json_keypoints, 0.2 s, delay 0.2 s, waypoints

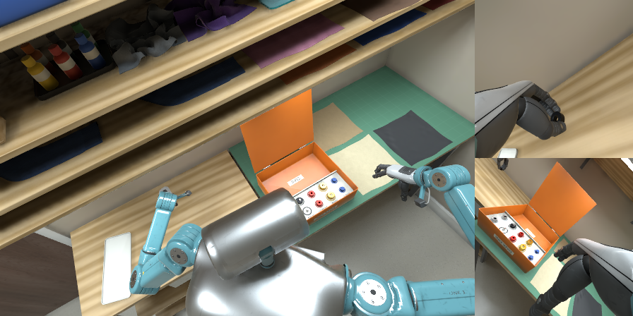R 471 -327 263, 0 0 -100, 63 78 0, 96, tips 15 -12 123, 21 106 124, 4 106 125. L 282 522 103, 0 1 -100, -53 -84 -1, 20, tips 15 -28 124, 21 -62 125, 4 -64 125. Base. Camera -56 -77 1178, 48 29 -83, 29 -94 -16
{"right": {"points": [471.1, -327.7, 382.8, 434.3, -372.4, 262.7, 507.3, -282.2, 262.8], "thumb": [15.0, -12.0, 123.1], "index": [21.2, 105.6, 124.3], "middle": [4.0, 106.3, 125.3]}, "left": {"points": [282.3, 521.3, 222.8, 271.6, 505.3, 102.7, 293.0, 539.1, 103.0], "thumb": [15.0, -28.2, 124.4], "index": [20.9, -62.4, 125.2], "middle": [4.3, -63.9, 125.5]}, "base": [0.0, 0.0, 0.000]}

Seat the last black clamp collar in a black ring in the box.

{"right": {"points": [470.3, -327.9, 382.3, 433.2, -372.2, 262.2, 507.1, -282.7, 262.4]}, "left": {"points": [325.2, 456.5, 228.2, 316.3, 449.1, 108.1, 335.4, 465.2, 108.3], "thumb": [16.0, -41.6, 121.2], "index": [20.3, -55.0, 123.0], "middle": [4.7, -57.8, 123.3]}, "base": [0.4, -0.1, 0.000]}
